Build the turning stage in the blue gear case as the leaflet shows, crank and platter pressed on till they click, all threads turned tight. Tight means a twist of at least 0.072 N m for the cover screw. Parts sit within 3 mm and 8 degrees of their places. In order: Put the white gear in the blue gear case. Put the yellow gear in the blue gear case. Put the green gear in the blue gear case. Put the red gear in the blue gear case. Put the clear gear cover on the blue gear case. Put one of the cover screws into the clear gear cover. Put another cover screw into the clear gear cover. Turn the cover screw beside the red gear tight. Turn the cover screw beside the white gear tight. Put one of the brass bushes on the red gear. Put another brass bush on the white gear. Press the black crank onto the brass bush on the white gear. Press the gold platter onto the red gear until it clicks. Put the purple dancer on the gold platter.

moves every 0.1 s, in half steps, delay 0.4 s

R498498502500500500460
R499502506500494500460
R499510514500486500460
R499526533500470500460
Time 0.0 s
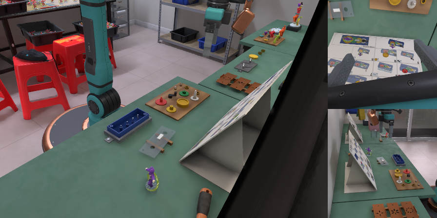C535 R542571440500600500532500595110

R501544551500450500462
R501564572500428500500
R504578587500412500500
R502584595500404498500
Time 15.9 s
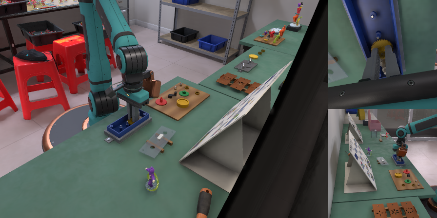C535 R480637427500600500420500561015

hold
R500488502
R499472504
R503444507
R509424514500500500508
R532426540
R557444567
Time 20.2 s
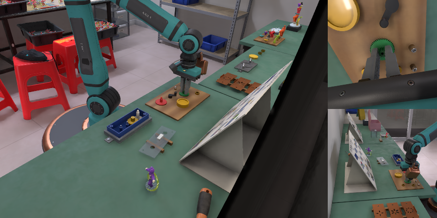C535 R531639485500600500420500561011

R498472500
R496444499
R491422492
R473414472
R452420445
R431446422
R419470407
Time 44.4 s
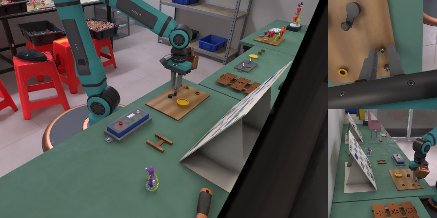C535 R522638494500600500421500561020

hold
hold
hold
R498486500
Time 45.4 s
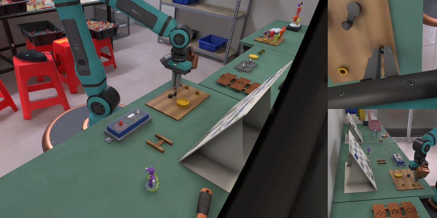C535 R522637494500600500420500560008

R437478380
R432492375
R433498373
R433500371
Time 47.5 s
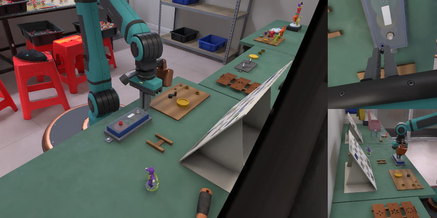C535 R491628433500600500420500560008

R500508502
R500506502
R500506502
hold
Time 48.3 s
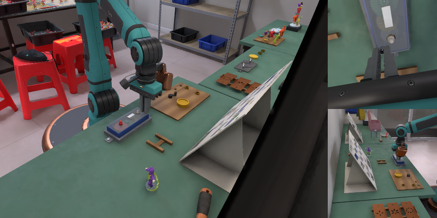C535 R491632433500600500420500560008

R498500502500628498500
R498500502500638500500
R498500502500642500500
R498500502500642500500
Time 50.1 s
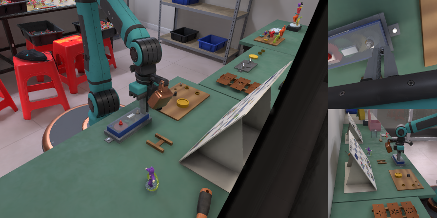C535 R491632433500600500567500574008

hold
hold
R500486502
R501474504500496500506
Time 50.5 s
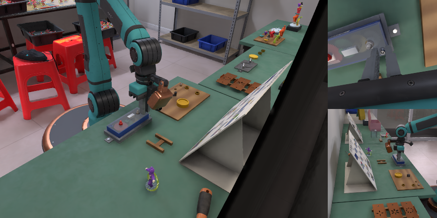C535 R490633433500600500567500574013

R508454520500486500500
R518442541500474500500
R535450569498454500500
R550468594500438500500
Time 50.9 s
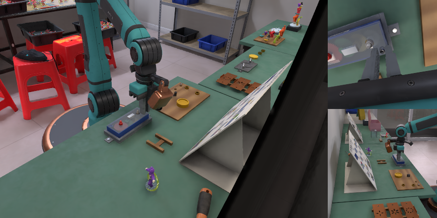C535 R491632433500600500567500574013

R558488612500426500500
R561496619502422500500
R560498621502420500500
R561498619502420498500
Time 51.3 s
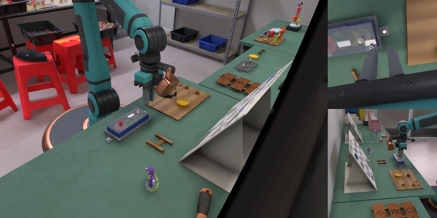C535 R494624439500600500556500583019

R563500620502418498500
R562500622502418498500
R562500622502418498500
R562498622502420498500
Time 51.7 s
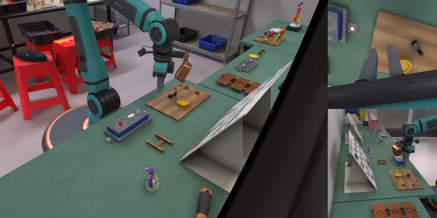C535 R505623460499600499510501599019

R562500622502420498500
R561504617502422500500
R552522603502432500500
R542540582502446500500
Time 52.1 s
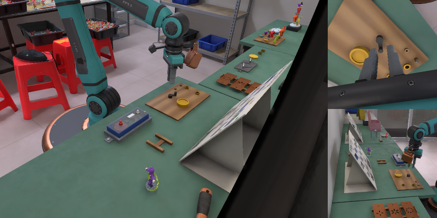C535 R516623480500600499463501593019

R526546552502466498500
R513542527502482498500
hold
R500512502
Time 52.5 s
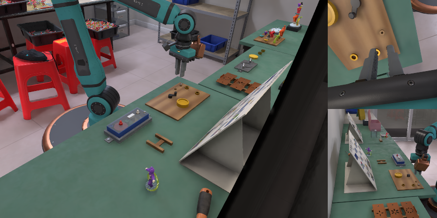C535 R526625498500600499428501569019

hold
hold
hold
R498504502
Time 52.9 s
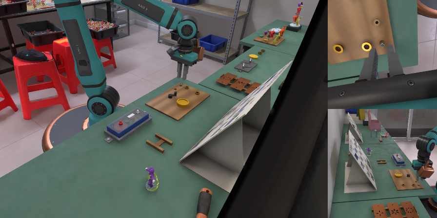C535 R529631503500600499420500561019

R498512502
R498524500
R500532500
R500530500
R500524500
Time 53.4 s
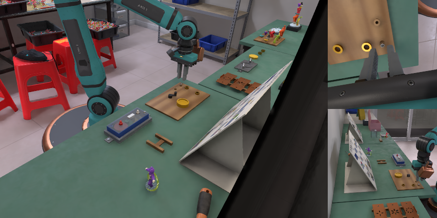C535 R529632503500600500420500561019

hold
R498504500
hold
R498498502500500500481
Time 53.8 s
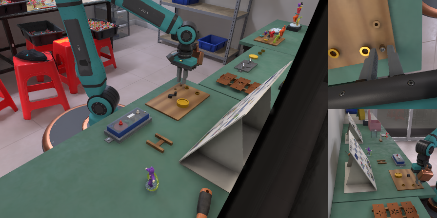C535 R529637503500600500420500561019

hold
hold
hold
hold
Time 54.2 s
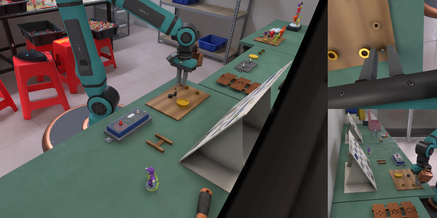C535 R529638503500600500420500561019

hold
R498486500
R498470500
R497440497
R492418490
R474408466
R456416439
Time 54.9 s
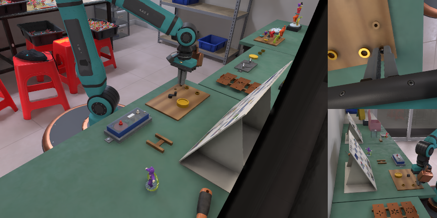C535 R529638503500600500420500561008

R436442415
R425468398
R419488389
R416498386
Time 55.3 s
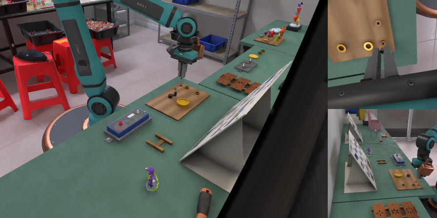C535 R528627501500600500420500561008

R416500386
R414500386
R414500386
R414500384
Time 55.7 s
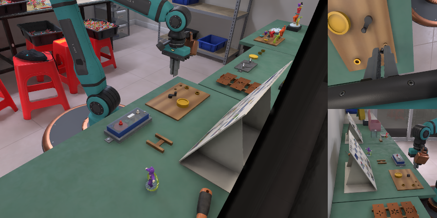C535 R518619488501600501420500561008

R416500384
R416500384
R416500386
R414500386
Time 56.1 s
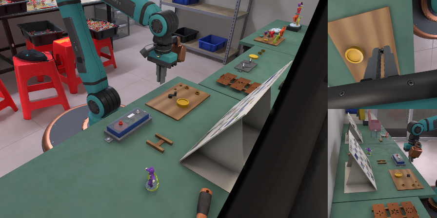C535 R504619469501600501420500561008

R414500384
R414500384
R414500384
R418506386
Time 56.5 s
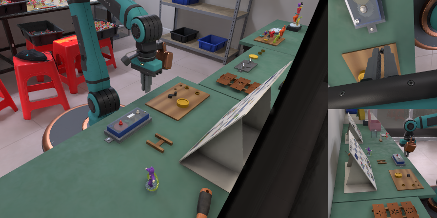C535 R489619448501600501420500561008

R427524401
R441544422
R461550451
R479544475
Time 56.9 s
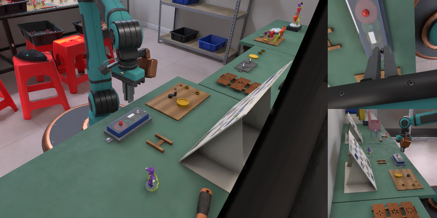C535 R476619431501600501420500561008

R492528490
hold
hold
R500500502
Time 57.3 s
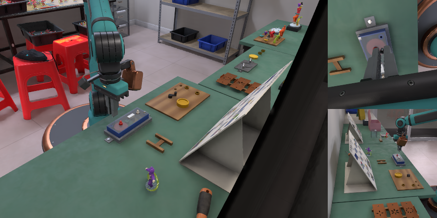C535 R464625414501600500421500561008

hold
hold
hold
R498506502
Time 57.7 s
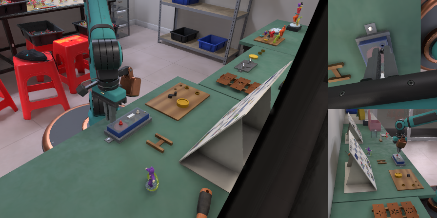C535 R463628413500600500421500561008

R498512502
R498514500
R498512500
R498510502
R498508502
R500506502
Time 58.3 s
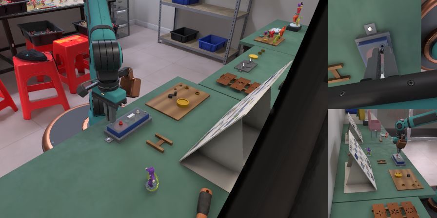C535 R463629413500600500420500561008

R500504502
R500502502
hold
hold
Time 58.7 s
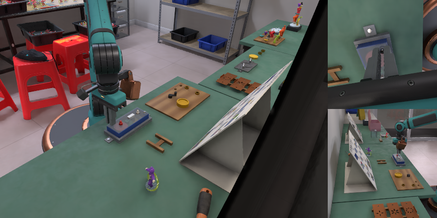C535 R463632413500600500420500561008

hold
R498500502500542500500
R498500502500586500500
R500500502500620500500
R500500502498630500500
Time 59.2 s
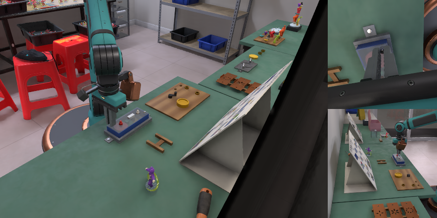C535 R463632413500600500421500561008

R500500502498632500500
R500500502498634498500
R500500502498634498500
R498500502498634498500
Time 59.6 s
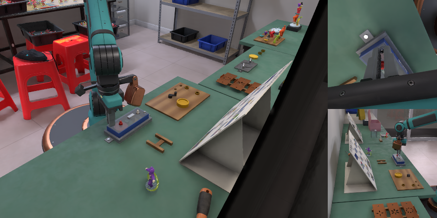C535 R463632413500600500457500590008

R498500502500634500500
R498500502500634500500
R500500502500634500500
R500500502500632500500
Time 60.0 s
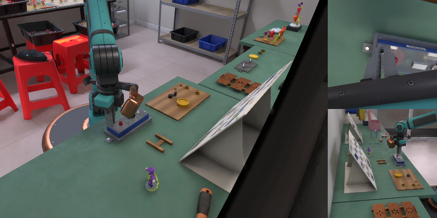C535 R463632413500600500533500595008

R500500502500632500500
R500500502500632500500
R500500502500634500500
R500500502500634500500
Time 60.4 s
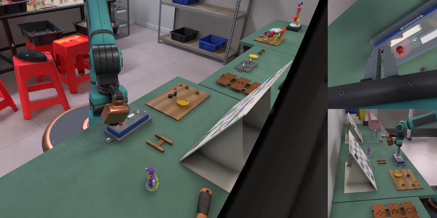C535 R463632413500600500590500544008

R500500502500634500500
R500500502500634500500
R500500502500634498500
R500500502500632498500
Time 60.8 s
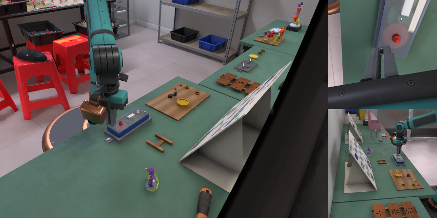C535 R463632413500600500595500469008

R500500502500632498500
R500500502500632500500
R498500502500634500500
R498500502500634500500
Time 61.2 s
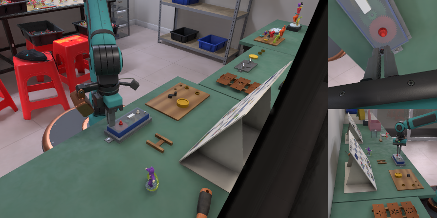C535 R463632413500600500545500411008

R498500502500634498500
R500500502500626498500
R500500502500590500500
R500500502500548500500
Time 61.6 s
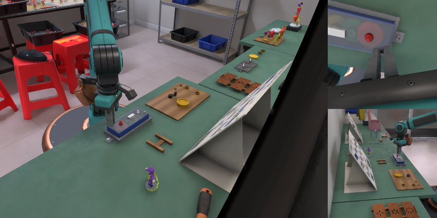C535 R463632413500600500480500402008

hold
hold
hold
hold
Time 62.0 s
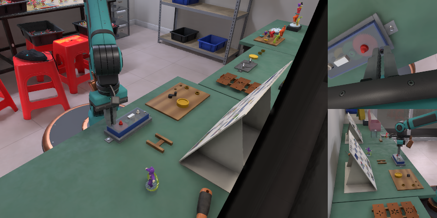C535 R463632413500600500418500442008

R498500502500456500510
R498500502500410500505
R500498500500376500500
R500498502500366500500
R500498502500364500500
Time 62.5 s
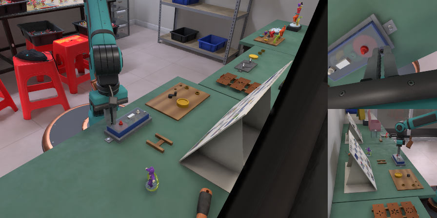C535 R463632413500600500416500446008

R498498502500364500500
R498496502498364500500
R500496502498364500500
R500496502498364500500
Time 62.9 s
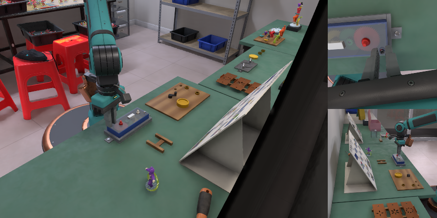C535 R463633413500600500461500408013

R500498502500364502500
R498498502500364502500
R498498502500364500500
R498498502498364500500
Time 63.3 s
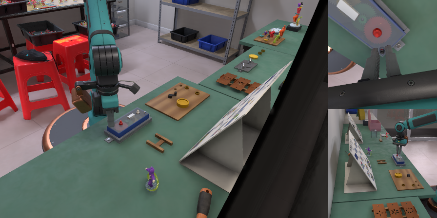C535 R463633413501600500529500404013

R500498502498364498500
R500498502498364500500
R500498502500364500500
R498498502500364500500
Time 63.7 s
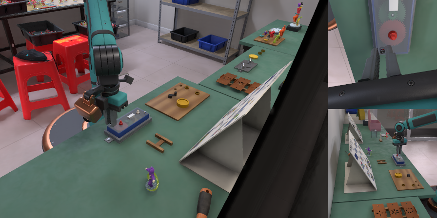C535 R463633413500600500593500463013

R498498502500364500500
R498496502500364500500
R500496502500364500500
R500498500500364500500
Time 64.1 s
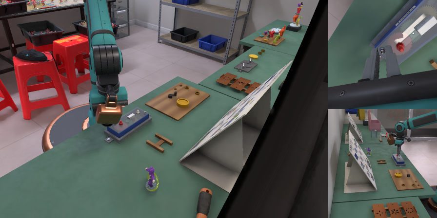C535 R463633413500600500595500531013

R500498500500364500500
R500498502500364500500
R498498502500364500500
R498498502500364500500
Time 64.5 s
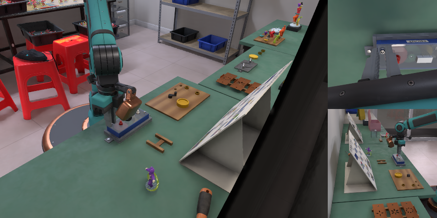C535 R463632413500600500544500590013

R498498502500364500500
R500498502500364500500
R500498502500370500500
R500498502500408500500
